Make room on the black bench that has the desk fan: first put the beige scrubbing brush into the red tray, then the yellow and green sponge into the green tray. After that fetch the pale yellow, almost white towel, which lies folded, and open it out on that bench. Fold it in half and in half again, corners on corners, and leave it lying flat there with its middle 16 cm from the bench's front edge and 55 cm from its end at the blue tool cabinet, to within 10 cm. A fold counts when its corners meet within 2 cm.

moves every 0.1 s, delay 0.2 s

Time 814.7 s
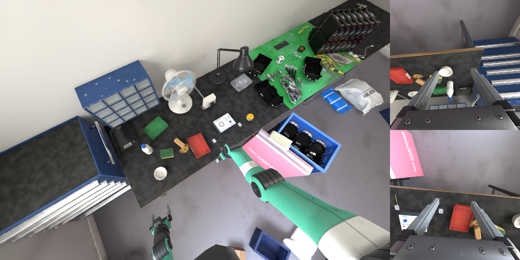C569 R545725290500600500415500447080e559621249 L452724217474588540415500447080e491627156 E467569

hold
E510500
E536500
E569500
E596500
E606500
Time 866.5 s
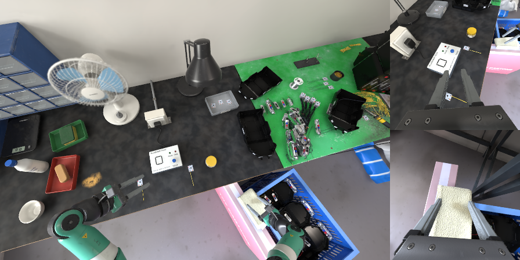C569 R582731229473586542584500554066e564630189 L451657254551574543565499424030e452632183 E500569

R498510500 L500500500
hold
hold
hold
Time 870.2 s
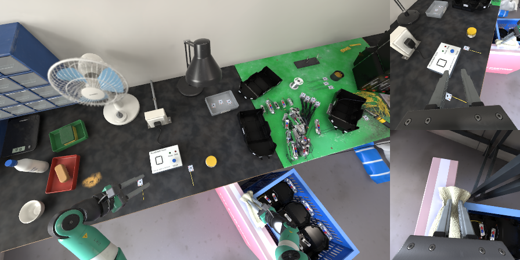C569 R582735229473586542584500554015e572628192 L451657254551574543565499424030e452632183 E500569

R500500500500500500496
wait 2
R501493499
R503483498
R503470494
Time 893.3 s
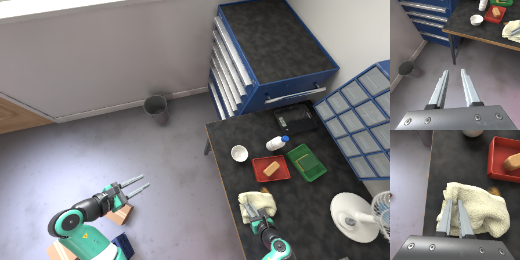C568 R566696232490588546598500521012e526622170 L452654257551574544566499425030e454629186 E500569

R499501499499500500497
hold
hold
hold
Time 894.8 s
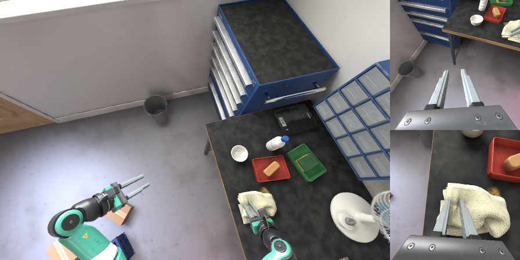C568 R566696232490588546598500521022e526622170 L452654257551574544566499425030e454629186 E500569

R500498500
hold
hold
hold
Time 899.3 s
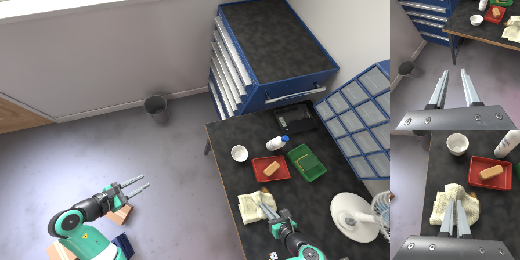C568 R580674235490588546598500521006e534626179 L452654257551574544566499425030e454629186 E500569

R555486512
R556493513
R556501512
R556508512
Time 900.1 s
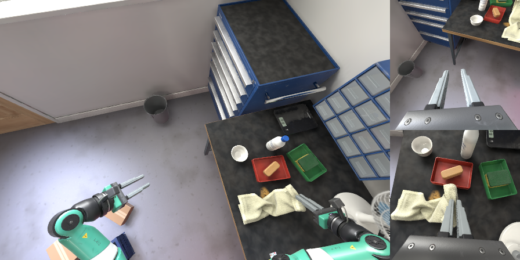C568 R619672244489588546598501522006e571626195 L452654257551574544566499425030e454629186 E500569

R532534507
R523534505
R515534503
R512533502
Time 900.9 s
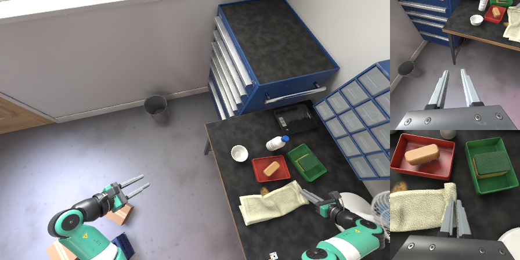C568 R635694248489588546598501521006e589619201 L452654257551574544566499425030e454629186 E500569

hold
hold
R500500500500500500530
hold
hold
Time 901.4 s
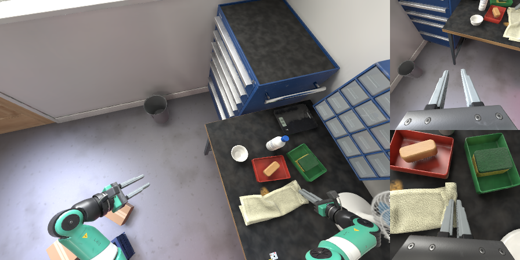C568 R636695248490588546598500521006e590618201 L452654257551574544566499425030e454629186 E500569

hold
hold
hold
hold
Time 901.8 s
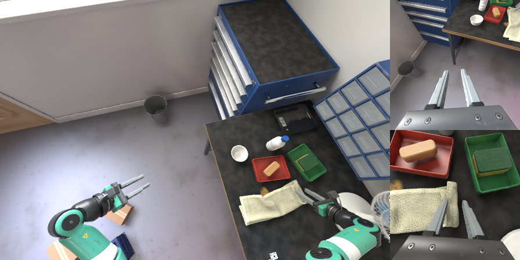C568 R636695248490588546598500521036e590618201 L452654257551574544566499425030e454629186 E500569

R500501500
hold
R503502501
R507500502
R516496502
R522488502500500499496 L501500500500500500497
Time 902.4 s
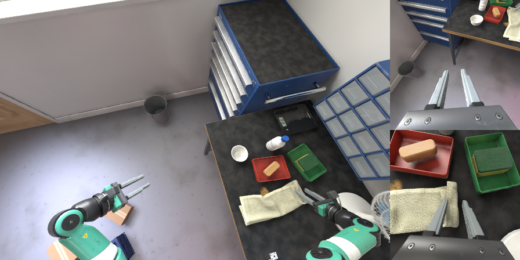C568 R636696248490588546598500521036e591617201 L452654257551574544566499425030e454629186 E500569

R519478499 L504499499501500499500
R506471495501501500496 L509497496501501498500
R484469492502501500500 L519493492503503496500
R463471491504502500500 L528489489504504494500
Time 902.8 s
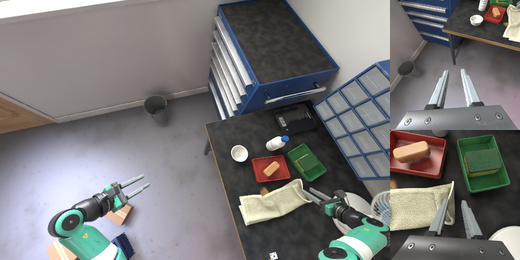C569 R638692237492588547598500519029e589616191 L448655250552574543564500423027e448630178 E500569

R446475492505502500500 L536486487505505492500
R437478493505503501500 L539485485505505491500
R434480494506502501500 L542484484506505490500
R434480495506502501500 L543484483506505490500
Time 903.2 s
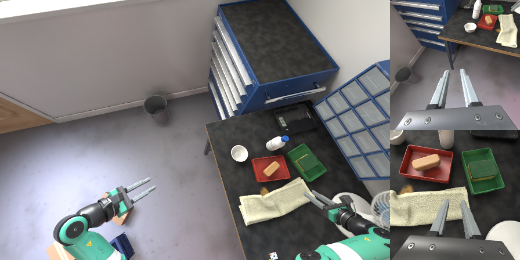C569 R625681234494586551599498516029e569626185 L458651246560568543560499420027e453629172 E500569

R434480494506502501500 L542484484506506490500
R434479494506503501500 L542484484506506490500
R434479494506503501500 L542483484507506490500
R434479494506502501500 L542483483507506490500
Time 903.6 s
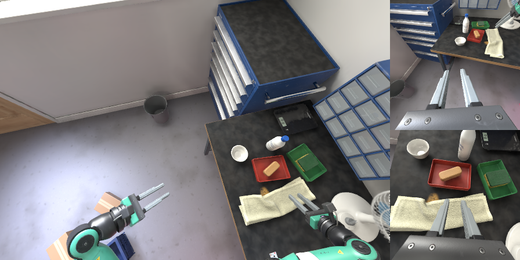C568 R607673243494583556599497515029e552629188 L478645247568557545556498417027e464626168 E500569

R434480494506502501500 L542484483506506490500
R436480495506502501500 L542484484506506490500
R443482495506503501500 L541488485505505491500
R457486496506505501500 L541494486505505493500
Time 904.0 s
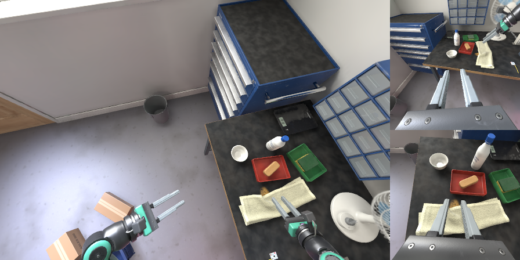C568 R584666240496579562599496511029e529625180 L493639241578545544550498414027e462622157 E500569

R485495498506508501500 L541508489502506498500
R514505502505511500500 L541521492501506502500
R542514505504514500500 L542532495499507505500
R558519506503515500500 L542539496498507507500
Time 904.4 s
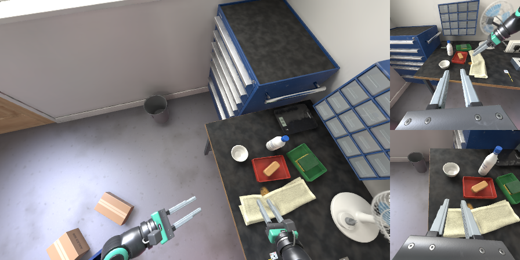C568 R572662239500574567600497504029e517619175 L508638237583539540544499410027e447621153 E500569

R565521505503516500500 L542544496498506509500
R567521505502517500500 L542545497498506510500
R567521505502517500500 L541545497497506510500
R567521505502517500500 L541545497497507510500
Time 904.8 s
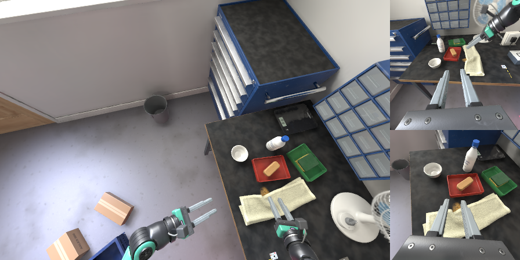C568 R592669241512571569599497485029e528625182 L523652235582547533537500407027e439625167 E500569

R567521505502517500500 L541545497497507510500
R566522504502518500500 L540544497497506510500
R564521504502517500500 L538542497497506510500
R560520504502516499500 L535539497497506509500
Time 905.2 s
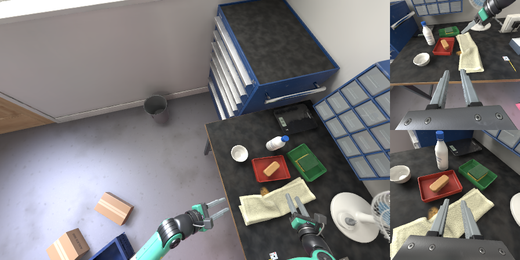C568 R616676243526569567594499465029e544628186 L538669235578557524529501404027e446628181 E500569

R548515503502513499500 L528531497498505507500
R533511502501509499500 L519522498498503505500
R517506501500505500500 L510512499
hold
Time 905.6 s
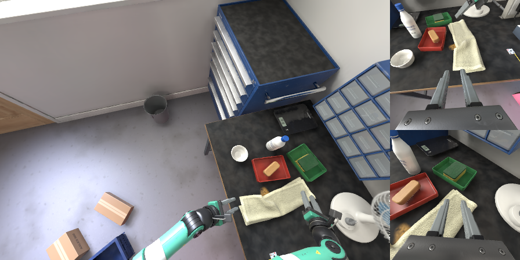C569 R631684233540567563584500446029e549630180 L545683225574565515520500402027e450630183 E500569

hold
hold
R497500506500499500500 L498500505500500500497
R493500513 L496500510
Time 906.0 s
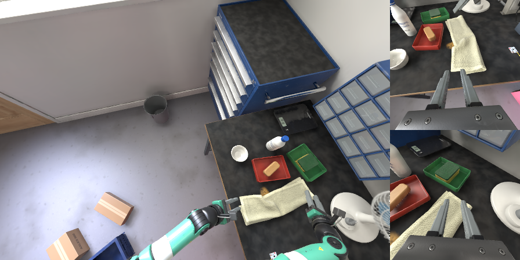C569 R634685233542567561583500444029e551630180 L546685224573567514519500402027e451630184 E500569

R488500526500497500500 L493501519500499500500
R483500535500496500500 L490501526500498500500
R479500543500494500500 L488501532500497500500
R477500546500494500500 L487501535501497500500
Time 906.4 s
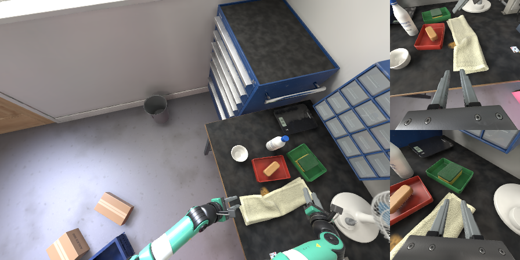C568 R636684251539567563585500448029e557629190 L550684238573567516522500403024e458629192 E500569

R477499546501494500500 L487501535
R479499543501494500500 L488501533500497500500
R483500534 L491500526
R488500524500497500500 L493501518
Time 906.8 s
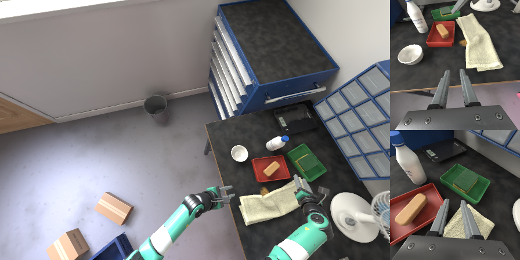C568 R628684267534567566589500454029e558629193 L545684250572567519525500403024e461628196 E500569

R493500512500498500500 L496500510
hold
hold
hold
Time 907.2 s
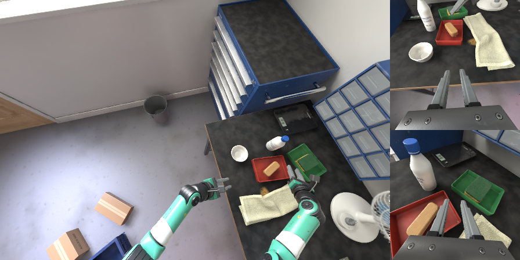C568 R624684275532567567590500457029e559628194 L543684256572567520527500404024e461628198 E500569

hold
hold
L501500499
hold
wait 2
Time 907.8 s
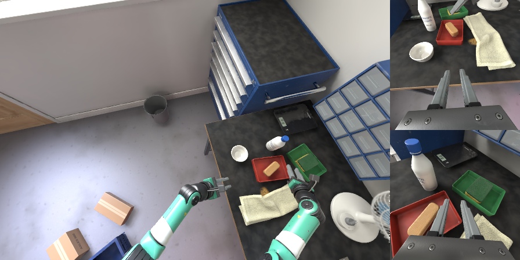C568 R624684275532567567591500458029e559628194 L543684256572567520527500404024e462628198 E500569

B498500499
B490498493
B476493484
B463489476
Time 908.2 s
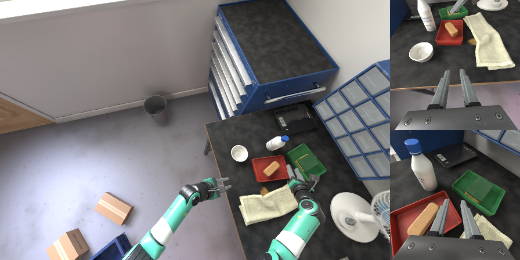C568 R624684274532567567590500457029e560628193 L543684255572567520526500404024e462628197 E500569

B459488473
B465490477
L499500502 B479494486
hold
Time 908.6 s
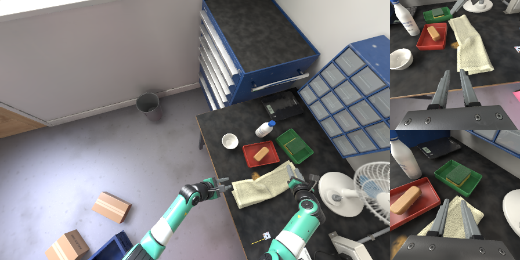C569 R624685265534567566589500454029e557629188 L543685249572567517524499403024e459628195 E500569

hold
hold
hold
hold
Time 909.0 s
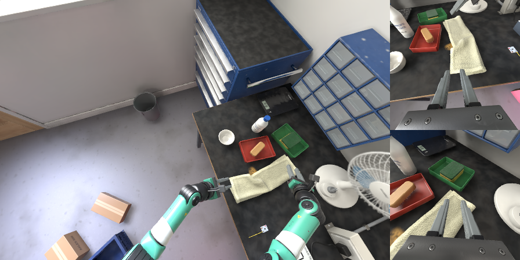C569 R623685269533567567590500456029e557630190 L542686252572567518525500403024e459629196 E500569

hold
R503505507 L506505502
R507512514 L514512504
R512520523 L524520507
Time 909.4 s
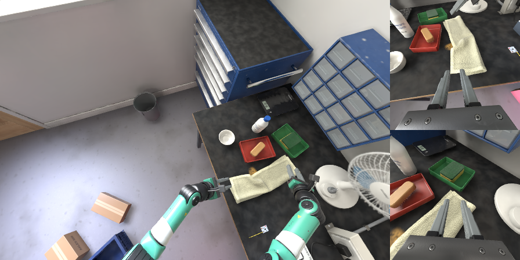C569 R623686269533567567590500455029e557630190 L542687252572567518525500403024e460629196 E500569

R514525527 L528526509
R511526523 L524527507
R507523515 L515523505
R503518507 L507518502
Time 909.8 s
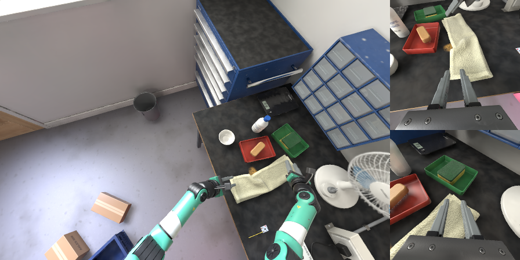C569 R628694278533567567590500456029e566627199 L551695255573566518525500403024e469626204 E500569

R501512502 L502512501500499501500
R501506501 L501507501
R500503500499500500497
hold
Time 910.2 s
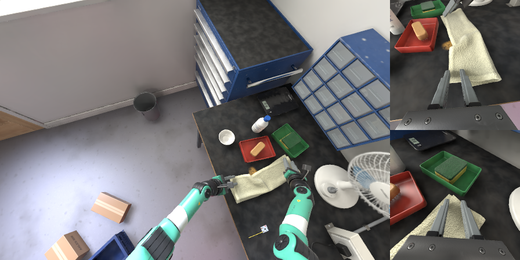C569 R628699280533567567590500456029e570625203 L553700255572567519525500403024e473623208 E500569

R500501500
hold
R500501500500500500496 L500501500501500500490
L500501500501500500490
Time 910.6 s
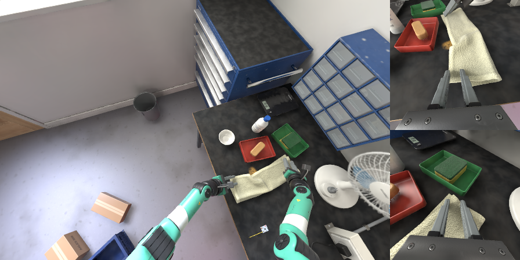C569 R628699280533567566590500455026e570625203 L553700255572567519525499403024e473623209 E500569

R500501500500500500496 L500501500500500501490
L500501500500500501490
R499501500500500501496 L500501500500500501493
L500501500500500500494
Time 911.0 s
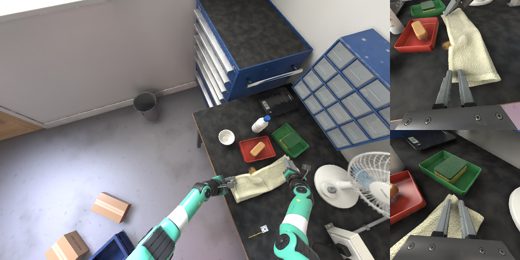C569 R629699280533567567590500455019e570625203 L553700255572567519525500403012e473623209 E500569

R499501499500500501496
hold
R499501499499500500497
hold
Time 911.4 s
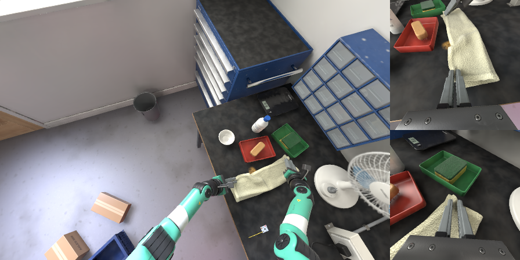C569 R629699280533567567589500455011e570625203 L553700255572567518525500403004e474623209 E500569

R499501500500500500497
hold
hold
hold
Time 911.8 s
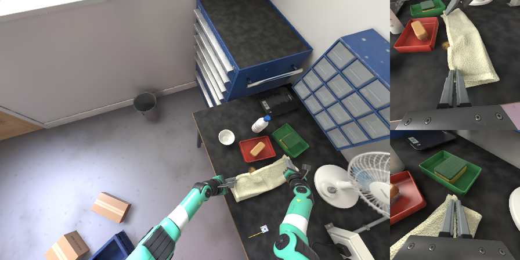C569 R629699280533567567589500455004e570625203 L553700255572567518525500403004e474623209 E500569

hold
R499501500499500500506
hold
hold
hold
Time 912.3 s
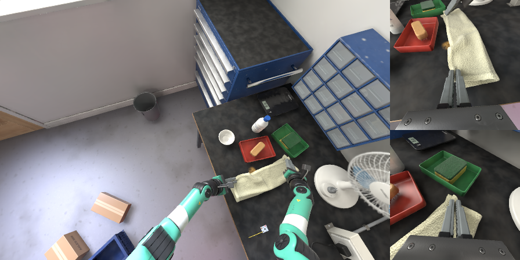C569 R629699280534567566589500455004e570625203 L553700255572567519525500403004e474623209 E500569

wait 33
R499495497500500501500 L502492498
R499488494 L506482494500501500500
R500478489500502500500 L510470487500503500500
R503471484500504500500 L513463480500504500500
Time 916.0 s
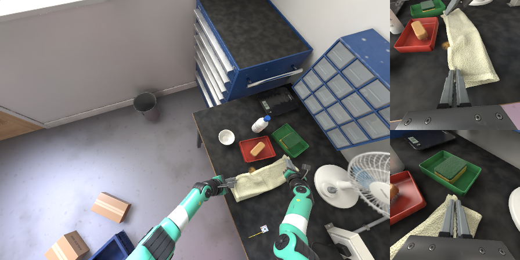C569 R628698280533567566589500455004e569626201 L554698255572567519525500403004e472624207 E500569

R508471478500506500500 L514462472500506500500
R513474473500507500500 L514466464500507500500
R518481470500508500500 L515474457500508500500
R521487467500509500500 L516482452500509500500
